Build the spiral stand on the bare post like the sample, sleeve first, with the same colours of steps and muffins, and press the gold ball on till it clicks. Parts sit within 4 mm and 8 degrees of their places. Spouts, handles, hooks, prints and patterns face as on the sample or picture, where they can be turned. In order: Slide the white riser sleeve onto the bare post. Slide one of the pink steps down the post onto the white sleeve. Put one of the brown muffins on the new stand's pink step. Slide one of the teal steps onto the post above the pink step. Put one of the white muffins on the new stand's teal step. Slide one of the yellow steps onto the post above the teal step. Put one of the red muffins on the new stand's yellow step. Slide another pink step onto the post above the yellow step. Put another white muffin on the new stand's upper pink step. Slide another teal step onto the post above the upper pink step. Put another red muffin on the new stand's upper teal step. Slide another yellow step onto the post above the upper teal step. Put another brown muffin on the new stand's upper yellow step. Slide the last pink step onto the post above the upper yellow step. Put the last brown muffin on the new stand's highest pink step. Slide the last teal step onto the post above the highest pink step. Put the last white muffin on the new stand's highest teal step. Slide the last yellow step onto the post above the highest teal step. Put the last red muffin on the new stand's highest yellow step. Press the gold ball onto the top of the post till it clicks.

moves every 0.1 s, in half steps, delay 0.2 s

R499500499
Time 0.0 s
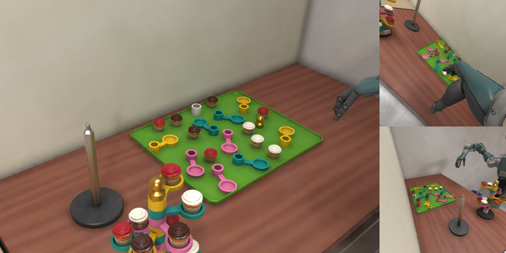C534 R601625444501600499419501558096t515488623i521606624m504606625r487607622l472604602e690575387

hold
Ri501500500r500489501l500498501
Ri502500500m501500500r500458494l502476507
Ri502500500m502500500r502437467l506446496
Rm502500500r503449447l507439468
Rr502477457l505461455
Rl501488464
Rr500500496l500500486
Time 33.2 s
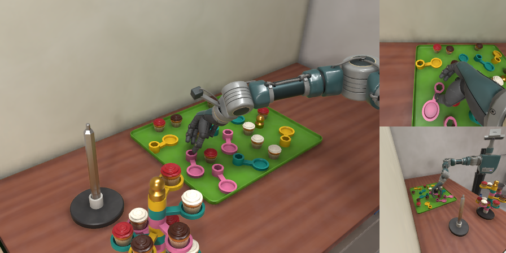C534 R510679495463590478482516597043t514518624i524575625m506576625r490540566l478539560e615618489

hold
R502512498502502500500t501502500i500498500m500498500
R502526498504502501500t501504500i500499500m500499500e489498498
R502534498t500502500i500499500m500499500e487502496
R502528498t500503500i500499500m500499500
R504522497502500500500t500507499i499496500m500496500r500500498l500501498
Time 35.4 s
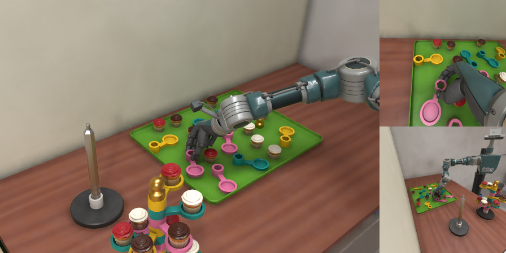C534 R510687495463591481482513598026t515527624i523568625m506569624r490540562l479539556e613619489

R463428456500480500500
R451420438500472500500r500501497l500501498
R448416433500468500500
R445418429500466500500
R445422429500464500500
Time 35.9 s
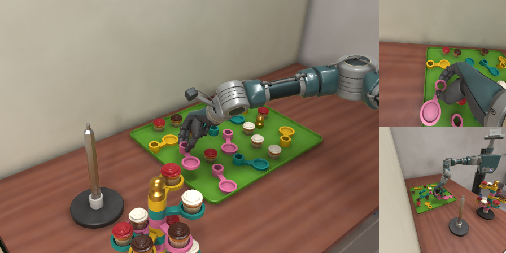C534 R503673487466591477470513595026t515527624i523568625m506569624r490540559l479540553e610617488

R443426426500462500500r499501499l500501499e449482479
R442426424498462500500e444480474
R444426423498466502500e441480469
R446426423500468502500m500491498r500502499e440480465
R446424425500468502500e437476459
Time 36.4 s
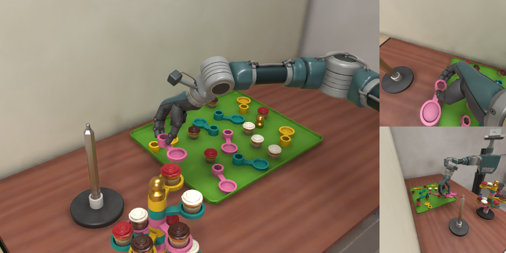C534 R489654469475591467442514580026t515527624i523568625m506569624r490541556l478541551e597613483

R446422425500468500500
R446424425500468500500
R446424423500466502500
R446426425500464502500
R449428428500464500500
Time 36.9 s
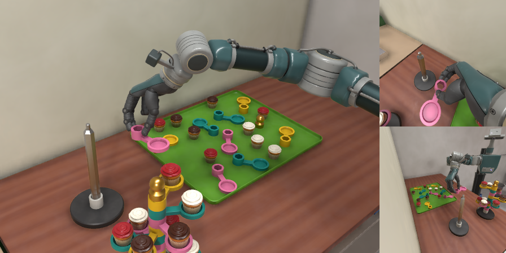C534 R473633448487591460420514558026t515527624i523568625m506568625r490543556l478541551e578605468

R457438437500470500500
R465450448500478502500
R479466463500488502500
R488478478500494502500
R496490491
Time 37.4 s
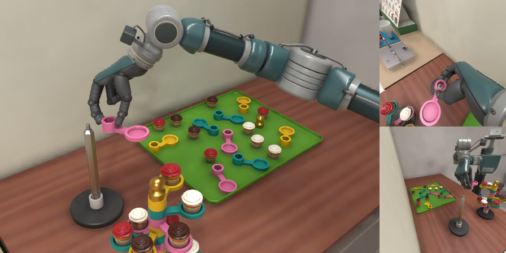C534 R462619433497591458408514537026t515527624i523568625m506568625r490543556l478541551e566599453

R501496496
R504498497500500500500
Rt500517495
hold
B501501499
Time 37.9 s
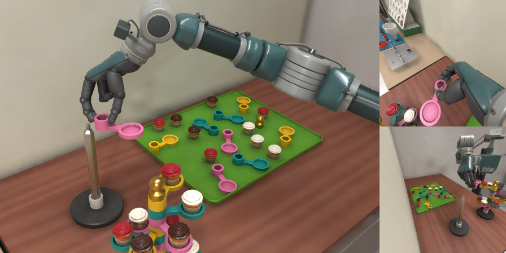C534 R460616431498591458407513534026t515527624i523568625m506568625r490543556l478541551e564597448

B507506493
B518516481
B530526468
B539534459
B543536456
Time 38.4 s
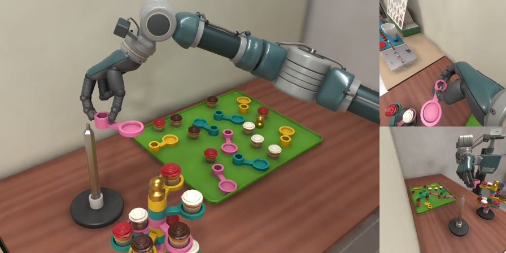C534 R460616433497591458408513536026t514527624i523568625m506569625r490543556l478541551e562596447

B540534458
B532527466
B519516479
hold
hold
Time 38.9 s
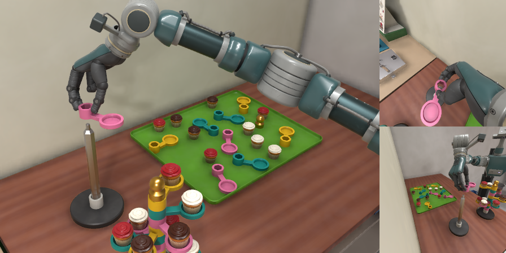C534 R449616442491591459414513549026t514527624i523568625m506569625r490543556l478541551e555597443

hold
hold
hold
hold
hold
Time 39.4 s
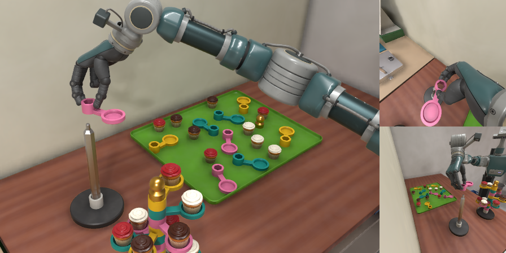C534 R451616445490591459414513550026t514527624i523568625m506569625r490543556l478541551e555597444

hold
hold
Rt502516496m500491496
hold
R503510492503500501500
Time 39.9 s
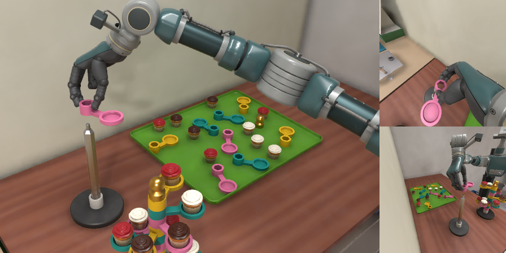C534 R450616444490591459414513550026t514527624i523568625m506569625r490543556l478541551e554597443

R503522490505500502500
R503534490507500502500
R503540490506500500500
R502542493
R502544493
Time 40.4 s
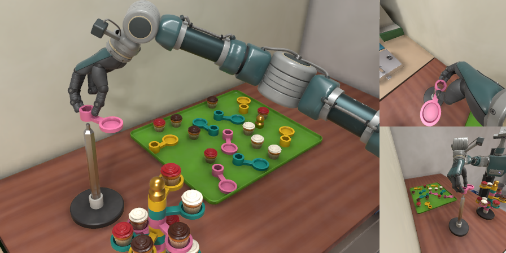C534 R450620443490592462414511550026t515527624i523568625m507568624r490543556l478541551e556599445

R503542497
R503544497
R504554499498500501500
R504572499497500503500
R504592499e510546515
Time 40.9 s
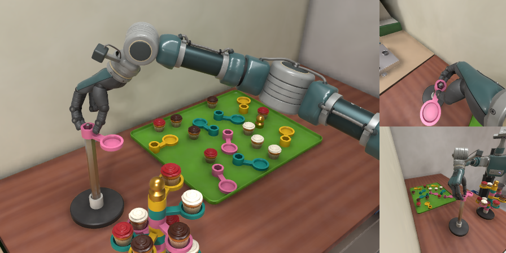C534 R450631443490592463414511550026t515527624i523568625m507568624r490543556l478541551e557605448

R503606497e508544510
R503614497
R503612497
R503600497
R503582497
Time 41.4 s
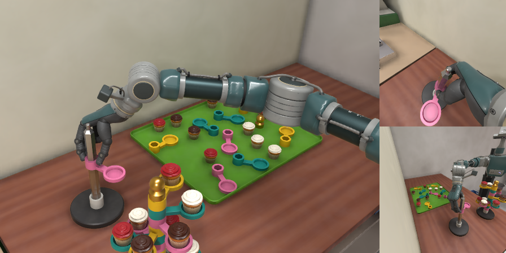C534 R450658443489592462414510550026t515527624i523568625m507568624r490543556l478541551e560619452

R503560497
R503542497
R503522497
R503508497
R503500497
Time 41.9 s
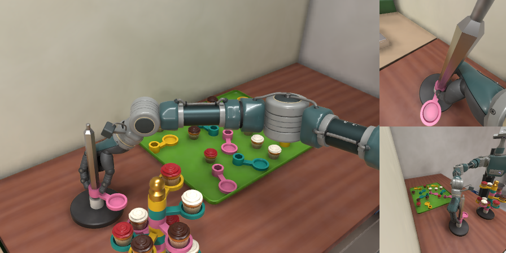C534 R450675442489592461414510550026t515527624i523568625m507568624r490543556l478541551e560626451

hold
hold
R503500497t500510498i500495499m499495499
Rt500502500i500499500m500499500
R503500497t500499500i500501500m500501500
Rt500499500i500501500m500501500
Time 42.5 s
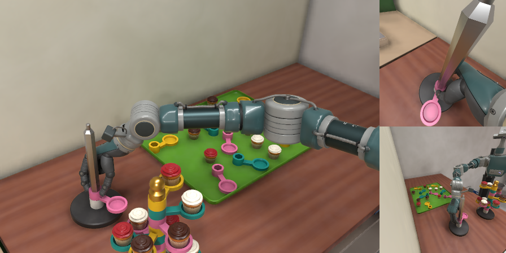C534 R450676442489592462414510550026t515527624i523568625m507569625r490543556l478541551e560626450

Rt500498500i500502500m500502500
Rt500497500i500502500m500502500
Rt500491500i500508500m500508500r500498502l500499502
R501496497r500499504l500499503
R501484497m500505500r500497505l501497504
R505470502t500497500r500499506l501499505
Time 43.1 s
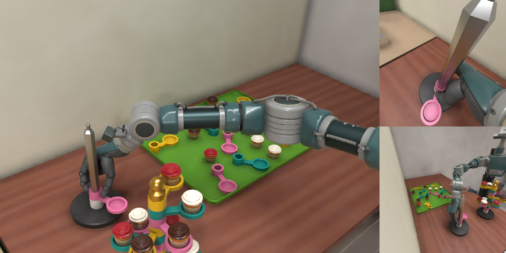C534 R450677442489592462414510550036t515522624i524573625m507573625r490543556l478541551e560626450

R522464528r500500504
R538470558502498499500r500500504l500500503e531486529
R553476580504496499500e542484537
R560478588506494498500r500500502l500500502
R563482591507490497500
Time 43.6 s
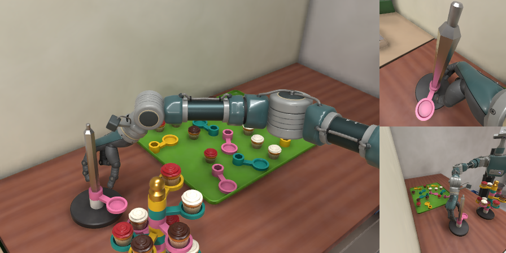C534 R453671448489592462414510550047t515516624i524578625m507578625r490541564l479539558e564624454

R565484590511488496500r500500501
R567490590514486497500
R571494588516482496500
R570498586517480495500
R571498584520478496500
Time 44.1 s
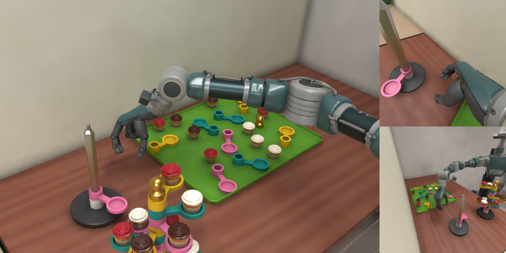C534 R471667474495595470409508541048t515516624i524578625m507578625r490540566l478539560e578622465

R573500583520476496500e541490518
R575504582523476498500
R575504582525476499500
R576506580525474499500
R576508580522476500500
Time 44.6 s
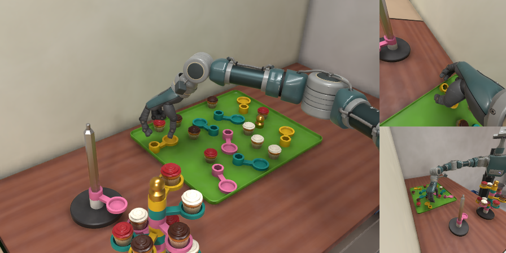C534 R489668497502599487403505524048t515516624i524578625m507578625r490540566l478539560e590620470

R575512578520478501500
R570518569520480501500
R558524555518482502500
R540526536513488501500
R524524518509492501500
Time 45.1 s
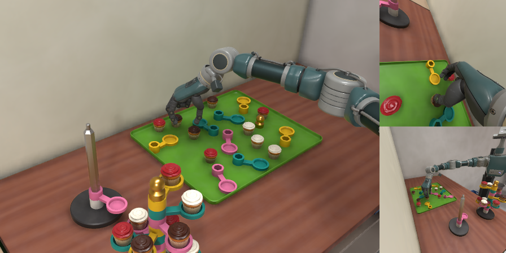C534 R507672518502600506400502505048t515516624i524578625m507578625r490540566l478539560e600621473

R510514505
R506506500
hold
hold
R500498496
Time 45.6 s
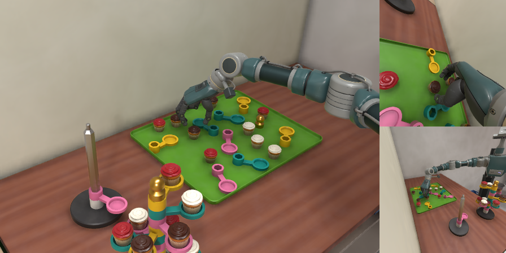C534 R511677522501599511400501499048t515516624i524578625m507578625r490540566l478539560e602622473

hold
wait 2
R501514497501498502500
R501530497
R501540497
R500536496
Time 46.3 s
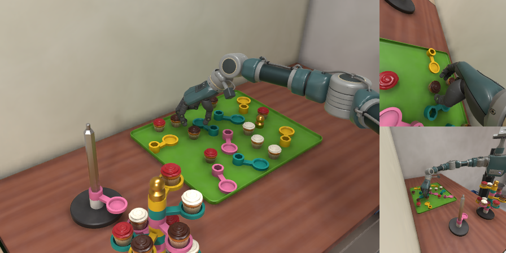C534 R511677522501599511400501499048t515516624i524578625m507578625r490540566l478539560e602623473

R503524497
R503510497
hold
hold
hold
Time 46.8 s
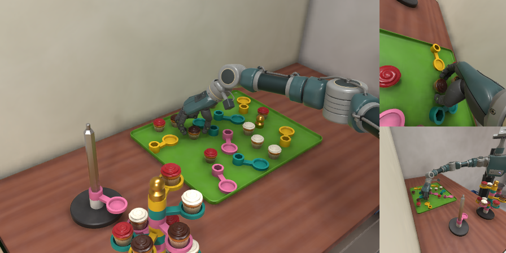C534 R511685522500599511400501499048t515516624i524578625m507578625r490540566l478539560e601626472

Rt500505500i500495500m500495500
R503500497498500501500t500510500i500490500m500490500
Rt501504500i500498500m500498500r500500499l501500499
Ri500499500m500499500r499500500l501500500
Rt500502500i500499500m500498500
Rt500507499i500496500m500495499r500500498l500500498
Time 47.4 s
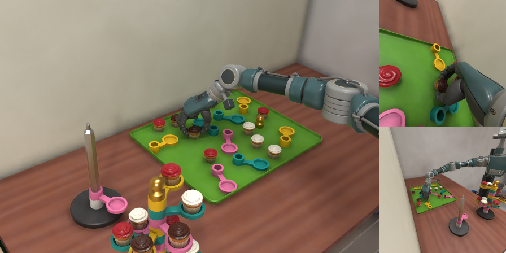C534 R511686522500599510400500499037t515521624i524573625m507573625r490540566l479539559e601626472

Rr500500497
R500496496t500507499i500496499m500496499l501500497
R500494496r500500497l501501497
R500490496m499496499r500500497
R502478495t501507499i499497500l500500498
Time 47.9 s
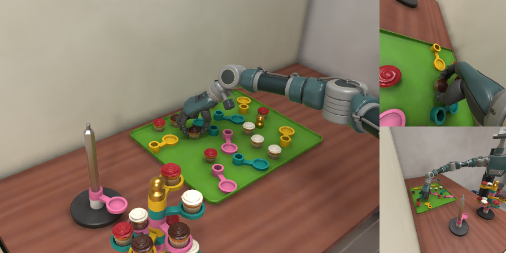C534 R511686522500599510400500499034t515522624i524570625m507571625r490540563l479539557e601626472

R498466490500496500500r500501497l500500498
R484452465500484500500e491484499
R468444440500472500500e484482498
R457446416500464500500r500501498l500501499e481484496
R456456403500462500500e479494495
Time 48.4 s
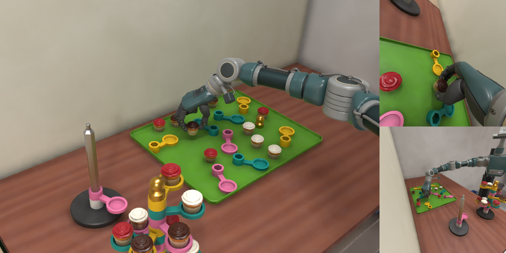C534 R508678518499600510400500492032t515523624i523570625m506571625r490541559l479540553e601624473

R457468394500464500500
R458476392500464500500
R457484390500464500500i500496499m500496499r500501500
R460484391500464500500
R461484389498464501500
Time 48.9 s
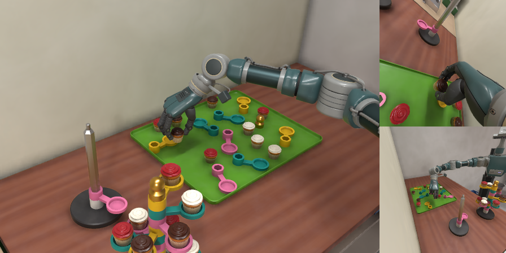C534 R496669491496599510410501457032t515523624i523570625m506570625r490542557l478541552e595622471

R461484389498464501500e457500484
R463486388500462500500
R464486390500462500500
R461490389500464500500
R456494393500466500500
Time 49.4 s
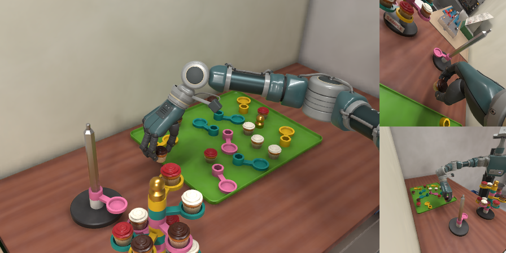C534 R486666463493599508428501430031t515523624i524569625m506570625r490542558l478541552e585623467

R446500399500470500500
R437506409498474501500t500507499e417500446
R433512423498480501500
R438514440501486502500
R455516462
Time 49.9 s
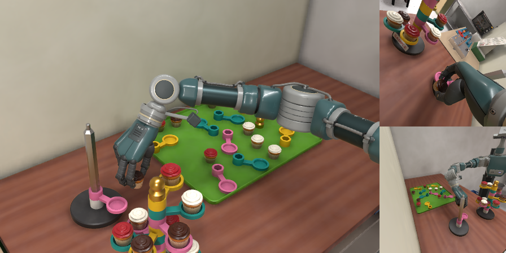C534 R473666441492600505447500415031t515523624i524569625m506570625r490542558l478541552e570624459

R472514479501496502500
R490510491
R498504494500500500500
hold
hold
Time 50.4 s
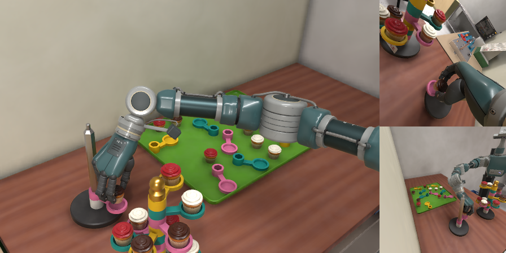C534 R464670434491599505451500413031t515524624i524569625m506570625r490542558l478541552e558625449

hold
R501508497
R502518499503500501500
R504522499
R504518499
R503512497
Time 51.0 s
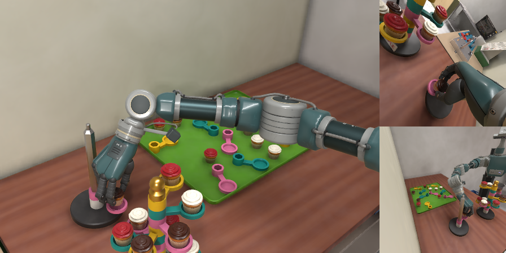C534 R463673434491599506451501413031t515524624i524569625m506570625r490542558l478541552e558625448

hold
hold
R501498497
hold
hold
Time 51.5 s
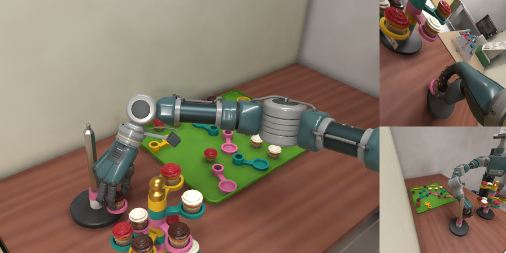C534 R464675434491599506451501413031t515524624i524569625m506570625r490542558l478541552e558627448

Rt499505499i500498500m500498500
Rt500502500i500499500m500499500
Rt500499500i500501500m500501500
Rt501498500i500501500
Rt500498500i500502500m500502500
Rt500498500i500503500m500503500
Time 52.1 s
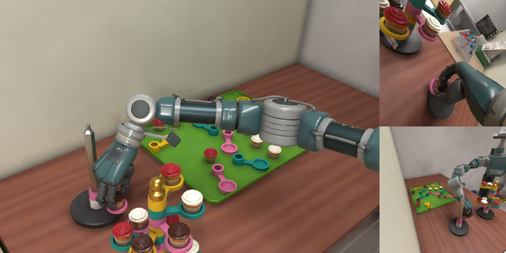C534 R463675434491599506451501413032t515523624i524570625m506570625r490542558l478541552e558627448

Rt500495500i500506500m500506500r500499501l500500501
Rt500493500i500508500m500507500r500500503l500500503
Rm500506500r500500504
Rr500499504l500500503
Rr500500503
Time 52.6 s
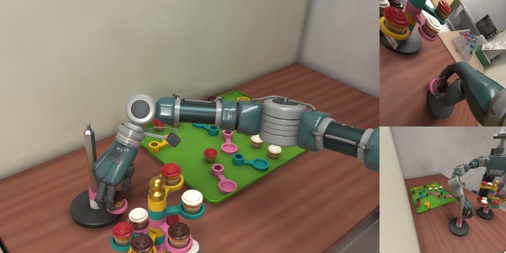C534 R463675434491599506451501413049t515515624i524579625m506579625r490542560l478541555e558627448

Rr500500502l500500502
Rr500500502
R503488497
R503476497l500499501
R503464497r500499501
R506464500
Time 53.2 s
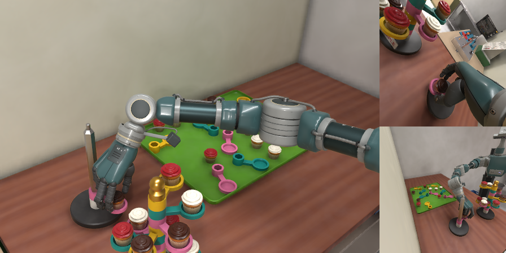C534 R463674434491599506451501413051t515514624i524579625m506580625r490541564l478541557e558626448

R519466510499508498500r500499502l501499502
R537470522497516497500
R556470540496526495500r500500501l501500501
R568470553496532495500e575490561
R572468564495536493500e583484558
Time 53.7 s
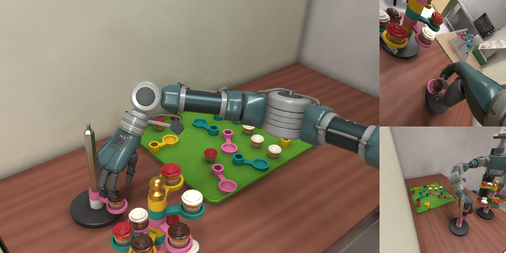C534 R467666436492600506446501416051t515514624i524580625m506580625r490540566l478539560e562624453

R572470569493538494500e578482551
R568474576493540494500
R562480583493540494500
R557484592492540495500
R550488594492538495500
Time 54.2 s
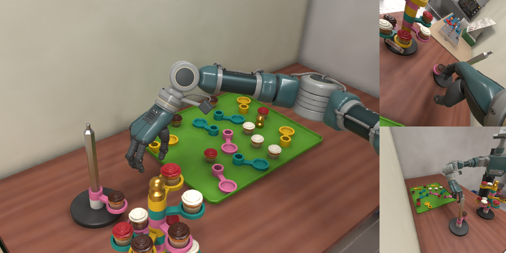C534 R484659453498600503423500437051t515514624i524580625m506580625r490540566l479539560e583620467

R545492600492538495500
R540498603492540497500
R534502605492540497500
R530506604493538498500e517492504
R527508603493538498500
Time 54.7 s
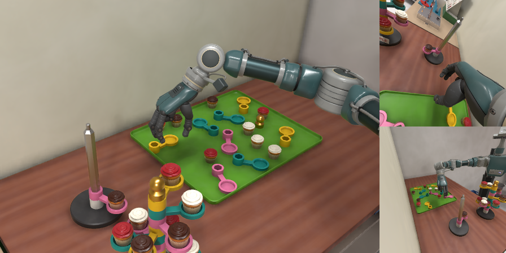C534 R496657478502600495406500467051t515514624i524580625m506580625r490540566l479539560e596619472

R528508599491540499500
R528508590491540499500
R529508585492540501500
R529506579494540500500
R531506574492540501500
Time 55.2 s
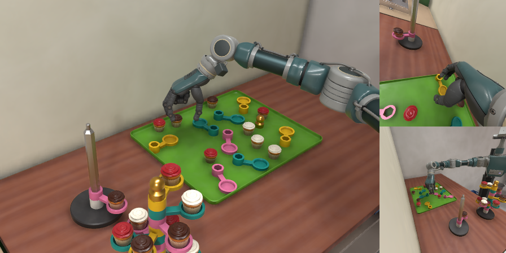C534 R504660505500599485400500505051t515514624i524580625m506580625r490540566l479539560e599618473

R532506567493540503500
R535508562493540503500
R535508557493538503500
R536510553493538505500
R537514550495540504500
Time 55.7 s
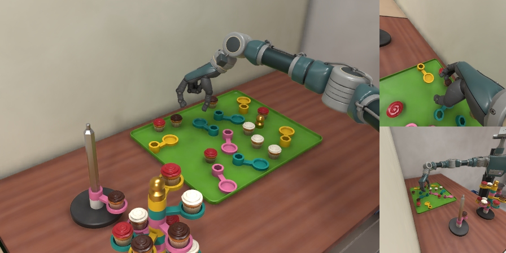C534 R511662524492597479408501539051t515514624i524580625m506580625r490540566l479539560e601618473

R540516549495540504500
R542520546494540507500
R544524547494540507500e520500503
R543530545494538507500
R543534543494538507500
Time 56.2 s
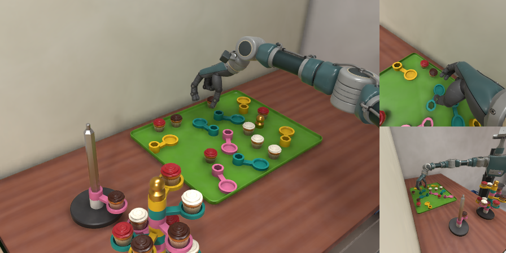C534 R519666536481596478425500566051t515514624i524580625m506580625r490540566l479539560e607619474

R542540542497540508500
R543540539497540508500
R538534530497536508500
R527526520498530505500
R514518509500522504500
